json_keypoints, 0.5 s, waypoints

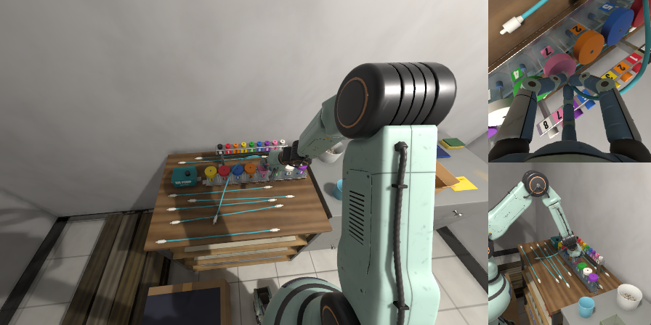R 553 48 925, 50 35 -79, 65 44 61, 6, tips 0 -14 147, 9 3 143, -9 3 143. Base. Head -6 50. Camera 47 202 1552, 64 -7 -77, -11 -99 0
{"arm": {"points": [492.4, 6.4, 1019.9, 544.1, 42.6, 917.0, 561.4, 54.3, 933.2], "thumb": [0.0, -14.4, 146.8], "index": [9.0, 2.9, 142.7], "middle": [-9.4, 3.1, 142.6]}, "base": [0.0, 0.0, 0.000], "head": [-0.105, 0.872]}

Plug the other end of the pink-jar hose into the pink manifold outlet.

{"arm": {"points": [491.4, 6.2, 1020.8, 536.1, 37.6, 911.2, 567.5, 59.1, 940.8], "thumb": [0.0, -21.6, 146.8], "index": [19.1, 11.0, 146.6], "middle": [-18.8, 11.4, 146.4]}, "base": [-0.1, 0.0, 0.000]}
